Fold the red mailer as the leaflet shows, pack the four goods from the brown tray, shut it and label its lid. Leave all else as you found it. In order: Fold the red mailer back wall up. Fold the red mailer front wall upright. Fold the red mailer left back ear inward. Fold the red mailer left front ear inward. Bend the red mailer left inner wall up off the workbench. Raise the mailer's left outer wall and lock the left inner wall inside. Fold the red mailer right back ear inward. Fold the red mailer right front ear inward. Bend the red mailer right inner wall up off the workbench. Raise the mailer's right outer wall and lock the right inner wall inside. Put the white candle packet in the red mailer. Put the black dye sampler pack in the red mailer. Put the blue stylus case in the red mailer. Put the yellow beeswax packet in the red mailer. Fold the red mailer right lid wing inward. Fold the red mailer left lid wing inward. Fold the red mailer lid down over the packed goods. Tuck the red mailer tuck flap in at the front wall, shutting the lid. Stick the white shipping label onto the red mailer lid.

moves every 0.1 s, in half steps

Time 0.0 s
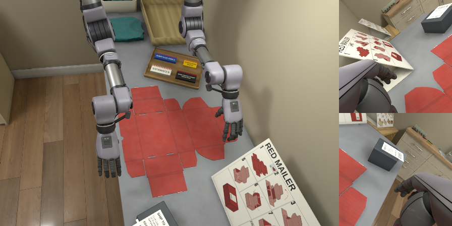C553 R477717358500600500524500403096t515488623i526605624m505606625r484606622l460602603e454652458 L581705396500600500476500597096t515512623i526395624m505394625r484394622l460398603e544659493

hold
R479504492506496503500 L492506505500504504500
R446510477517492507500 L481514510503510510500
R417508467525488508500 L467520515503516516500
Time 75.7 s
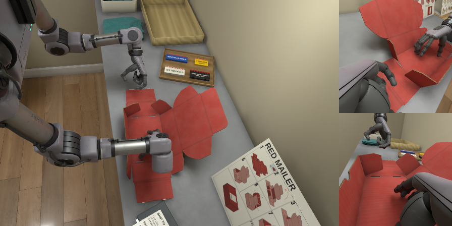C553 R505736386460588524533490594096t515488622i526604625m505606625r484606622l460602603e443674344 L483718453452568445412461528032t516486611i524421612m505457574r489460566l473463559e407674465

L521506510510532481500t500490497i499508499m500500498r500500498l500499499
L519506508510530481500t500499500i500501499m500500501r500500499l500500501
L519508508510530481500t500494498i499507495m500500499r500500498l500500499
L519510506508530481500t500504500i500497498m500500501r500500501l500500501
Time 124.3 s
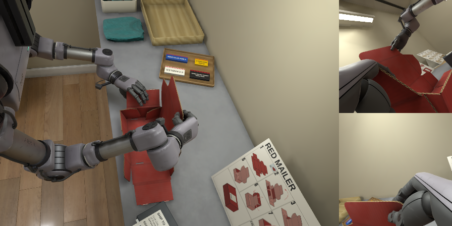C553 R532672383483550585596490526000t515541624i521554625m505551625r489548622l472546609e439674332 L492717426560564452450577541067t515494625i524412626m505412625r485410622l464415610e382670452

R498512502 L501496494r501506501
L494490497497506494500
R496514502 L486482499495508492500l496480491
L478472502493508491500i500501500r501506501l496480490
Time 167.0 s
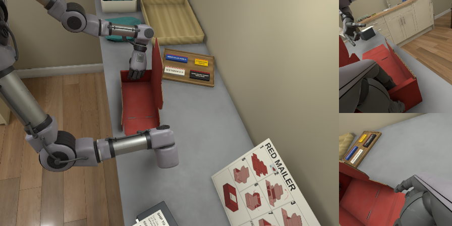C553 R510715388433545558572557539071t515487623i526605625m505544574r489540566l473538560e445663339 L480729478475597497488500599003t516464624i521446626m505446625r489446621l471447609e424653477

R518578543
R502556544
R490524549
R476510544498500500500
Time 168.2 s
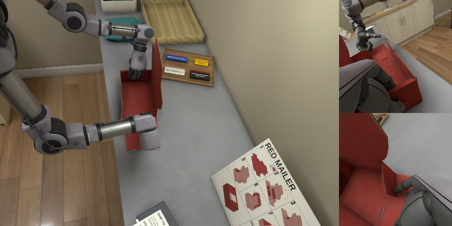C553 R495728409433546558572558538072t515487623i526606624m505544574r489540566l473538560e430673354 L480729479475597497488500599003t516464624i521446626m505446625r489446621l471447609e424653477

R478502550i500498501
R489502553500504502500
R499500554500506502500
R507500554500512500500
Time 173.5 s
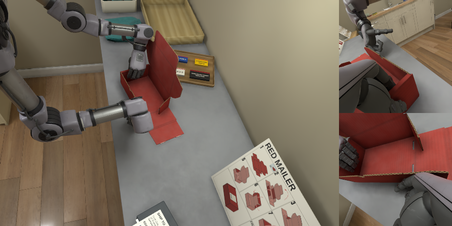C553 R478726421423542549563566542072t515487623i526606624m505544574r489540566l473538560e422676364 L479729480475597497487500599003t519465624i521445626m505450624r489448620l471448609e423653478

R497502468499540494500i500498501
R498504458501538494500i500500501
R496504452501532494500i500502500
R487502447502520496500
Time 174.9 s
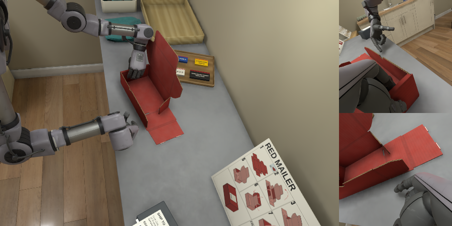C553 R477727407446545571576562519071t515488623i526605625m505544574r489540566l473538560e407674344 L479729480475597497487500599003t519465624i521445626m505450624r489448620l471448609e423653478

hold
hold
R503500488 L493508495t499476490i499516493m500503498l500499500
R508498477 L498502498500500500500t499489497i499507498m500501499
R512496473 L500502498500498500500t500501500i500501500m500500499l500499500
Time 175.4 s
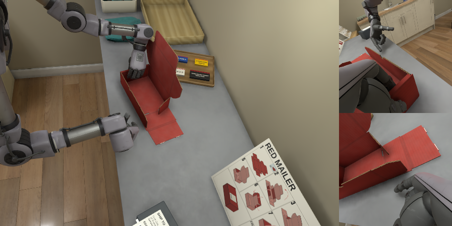C553 R478727406445545571576562519071t515488623i526605625m505544574r489540566l473538560e408673342 L479729480475597497487500599003t519465624i521445626m505449624r489448620l471448609e424653478

R512496475 L500502500500496500500i500500499m500500499r500499500
R514498475 L498504500500492502500t500501500i500500499m500499500r500498500l500499500
R514498475 L498504502500488504500i500499500
R514496477 L498506504501484506500t500501499i500498500m500497500r500497500l499497500
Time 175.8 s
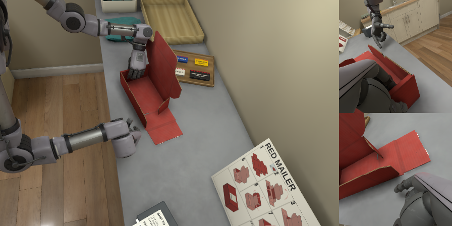C553 R481726399445545571576562519071t515488623i526605625m505544574r489540566l473538560e411671336 L479729480473596495481499598007t520468625i521443626m505448624r489446620l471447609e423654478

R512496477 L498508504501480506500t499505500i501493500m500492501r499494500l499494500
R512498477 L498510504499476506500t497508500i501490499m500488501r499490501l498492500
R512500477 L498514502499474508500t496507500i501491499m500486501r499489501l498488501
R512498479 L498516504499472510500t497503500m500492501
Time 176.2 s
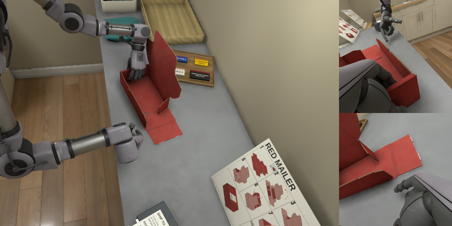C553 R483726395445545571576562519071t515488623i526605625m505544574r489540566l473538560e414669332 L478732480469595490464498593024t517474625i522434626m505436625r488436621l469438609e421656480

R512498479 L496518504501472510500t498500500l499494500
R507498487 L496512502501484506500t499499500
Ll500499500
hold
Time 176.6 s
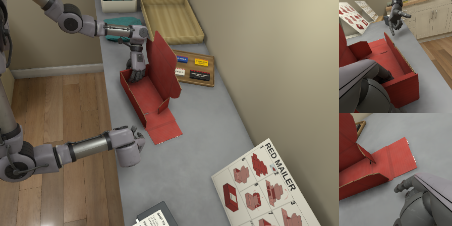C553 R485725392446545571576562519071t515488623i526605625m505544574r489540566l473538560e416668329 L478734481466593486453496588027t515474624i522432625m505432625r487433621l468432609e419657480

L500500500
hold
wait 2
R500500502
hold
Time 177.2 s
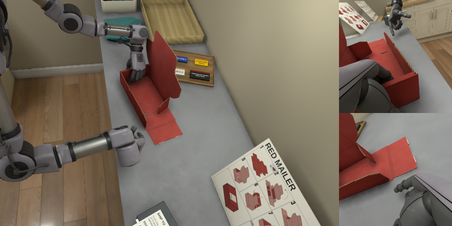C553 R485725392445545571576562519071t515488623i526605625m505544574r489540566l473538560e416668329 L478734481466593486453496588027t515474624i522432625m505432625r487433621l468432609e419657480

hold
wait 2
B501498502
B501496505
R502500500 L500500498500502500500 B502494507
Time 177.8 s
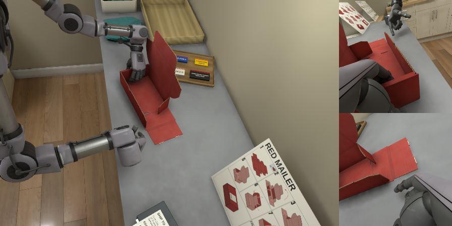C553 R486725392445545570576562520071t515488623i526605625m505544574r489540566l473538560e417668329 L478734481467593486452496588027t515474624i522432625m505432625r487433621l468432609e419657480

L496500498500504500500 B503493509
L496500498500504500500 B504491511
L496500498500504500500 B504489512
L496500498500506500500 B504488514
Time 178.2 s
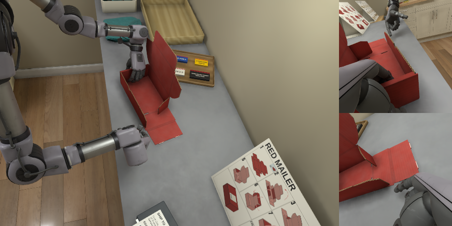C553 R490725393442545568575562523071t515488623i526605625m505544574r489540566l473538560e422668328 L478734481467593486452496588027t515474624i522432625m505432625r487433621l468432609e420657478

L496500498500506500500 B505487515
L496500500500506500500 B506486516
L494500499500508500500 B506485517
L496500496500508500500 B505485517
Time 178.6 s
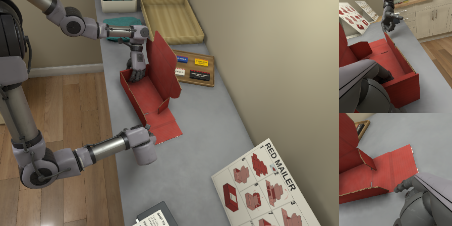C553 R495725394440545566574562526071t515488623i526605625m505544574r489540566l473538560e431668325 L478734481467593486453496588027t515474624i522432625m505432625r487433621l468432609e422657475

L494500499500506500500 B505486517
L494500499500506500500 B506486517
L494500501500506500500 B506486516
L496500498500506500500 B505487515
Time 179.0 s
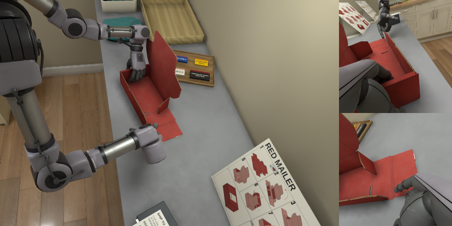C553 R502725395436545562573562530071t515488623i526605625m505544574r489540566l473538560e440668324 L478734481467593486452496588027t515474624i522432625m505432625r487433621l468432609e423657472

L494500499500506500500 B504488514
L496500498500506500500 B504489513
L496500498 B504491511
L498500498500504500500 B503493509
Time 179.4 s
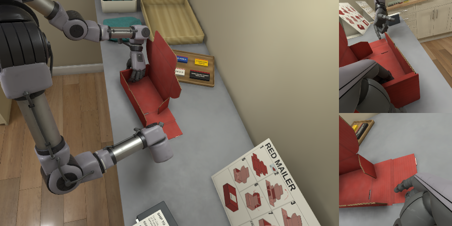C553 R506725396434545560571562533071t515488623i526605625m505544574r489540566l473538560e448668322 L478734481467593486452496588027t515474624i522432625m505432625r487433621l468432609e425657470

B502494507
L498500500 B501496505
hold
hold
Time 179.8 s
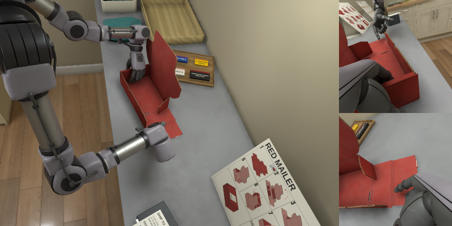C553 R507725397433545559571562534071t515488623i526605625m505544574r489540566l473538560e450668322 L478734481467593486452496588027t515474624i522432625m505432625r487433621l468432609e425657469

hold
hold
R526504520502486498500 L500504500t500498500i500502500m500502500r500501500l500502500
R550508542504472498500 L498508500t500495500i500504500m500505500r500504500l501505500
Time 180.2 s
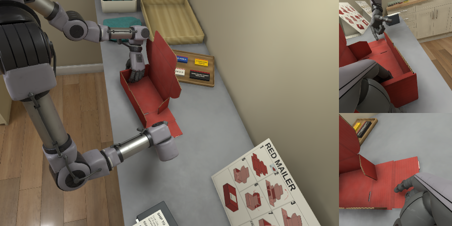C553 R510726399429545555569561539071t515488623i526605625m505544574r489540566l473538560e453669326 L477735481467593486452496588025t515473624i522433625m505434625r487433621l468433609e425656469

R559506557504466496500 L502508502i500504500m500505500
R549508558504464496500 L498512498t500495500i500505500m500505500r500504500l501505500
R538508563504466496500 L494518497t500496500i500505500m500505500r500504501l501505500
R524504564502472498500 L492522499t500496500i500505500m500505500l501505500
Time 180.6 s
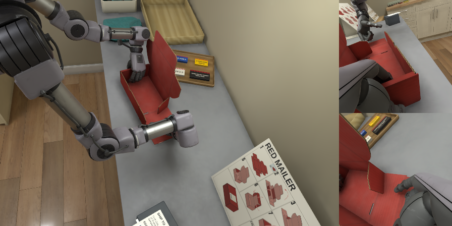C553 R519727410420545539559558556071t515488623i526605625m505544574r489540566l473538560e470669349 L478735480468594486452497588015t515469625i522438625m505440625r488439620l469439609e426656469

R495502557500484498500 L490522501500500504500t499500500i500505500m500505500r500501502l501505500
R470502543 L488522503500500504500t500499499i500505500m500505500r500501502l501505500
R454502530 L486522503i500505500m500504500l501505500
R457500532500502500500 Li499505500m500503501r500500503l501505500
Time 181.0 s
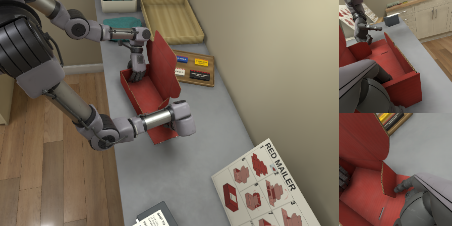C553 R515728420417546533556558560071t515488623i526605625m505544574r489540566l473538560e468670358 L479736480469594486453498589012t515472625i521444625m505446624r488444619l470445609e427655470

R461500540 Li500505500m500503501
R468500547500504500500 Lm500503501
R476500552500506500500 Lt500492499i500502499m500499501r500502503l501502500
R484500552502508500500 Lt501484496i500505497m500500499r500505503
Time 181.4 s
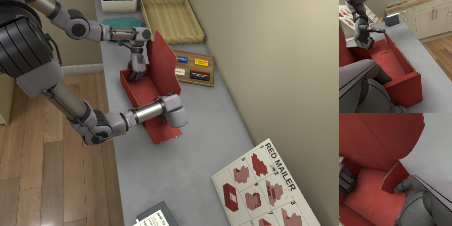C553 R508728431419546536558557558071t515488623i526605624m505544574r489540566l473538560e462673364 L479736480470594486454499589008t516472625i521449625m505448624r489446619l471449610e427655470

R495500553502516500500 Lt501477493i499508496m500501499
R498500546500520502500 Lt501477492
R496500520500510502500 Lt501477492i499508497m500503499r500498502l500502500
R493500493500496500500
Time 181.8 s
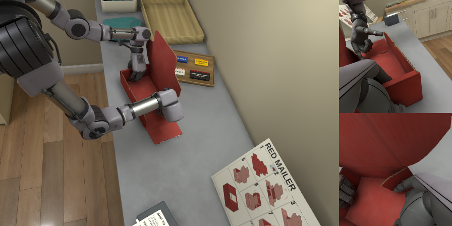C553 R508728438422545544563558552071t515488623i526604625m505544574r489540566l473538560e458673368 L479736480470594486454498589005t516470624i521450624m505449624r489450619l471450610e427655470

R496500476500488500500
R499500470500486500500 Lr500497502l500502499
R507500461500490500500i500501499 Lt501478493
R512500453500492500500i500500499 Lr500496502
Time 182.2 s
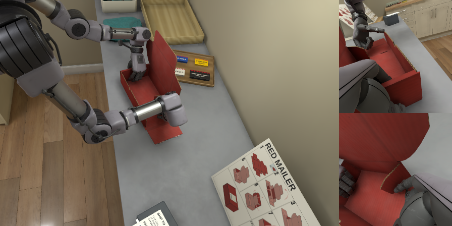C553 R509728430419546536558557558071t515488623i526604624m505544574r489540566l473538560e461673365 L479736480469594487454498589004t516469624i521450625m505449623r489449618l471450610e427655470

R516500448500494500500
R520500450500494500500i500501500
R529502459500494500500i500501501
R535500469500494500500
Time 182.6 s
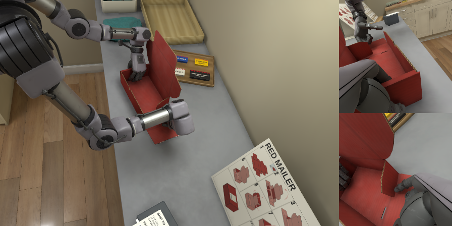C553 R514728420417546533556557560072t515488623i526606624m505544574r489540566l473538560e467671359 L479736480469594487454497589004t516469624i521450625m505449623r489449618l471450610e427655470

R523500484
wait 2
Lr500496503
R498500500
hold
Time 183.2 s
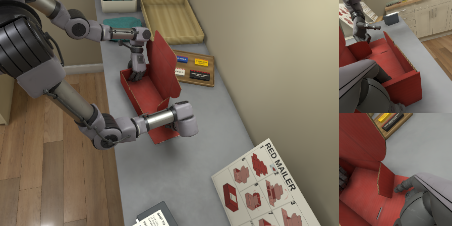C553 R517728419417546532555557561071t515488623i526605625m505544574r489540566l473538560e470670358 L479736480469594487454497589004t516469624i521450625m505449623r489449618l471450610e427655470

R490498483500506500500
R474490454500516498500
R456490434500522498500
R446492430502528498500
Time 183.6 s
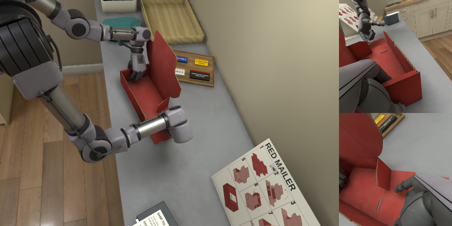C553 R512726410421547540562557555071t515488623i526605625m505544574r489540566l473538560e461672345 L479736480469594487454497589004t516469624i521450625m505449623r489449618l471450610e427655470

R447498440500530498500
R443510447498532498500
R442514459500530498500
R439514467500524498500
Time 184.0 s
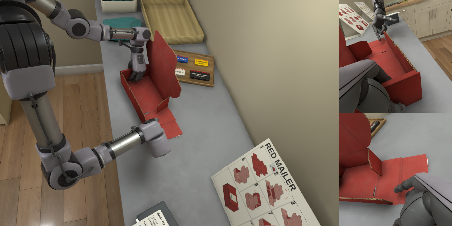C553 R502727401432549554573556540071t515488623i526605625m505544574r489540566l473538560e444670324 L479736480469594487454497589004t516469624i521450625m505449623r489448618l471450610e427655470

R444510475500514498500
R448506484
R458502502
R470500527
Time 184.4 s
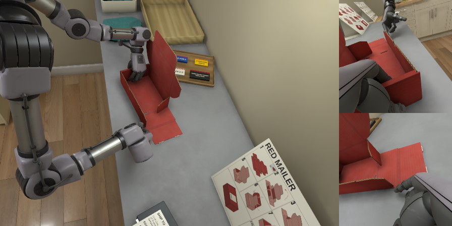C553 R490728397438550560577554534071t515488623i526605625m505544574r489540566l473538560e433668319 L479736480469594487454497589004t516469624i521450625m505449623r489448618l471450610e427655470

R487500539500498502500
R506500542498496504500
R521500534499492506500
R534498527499490508500
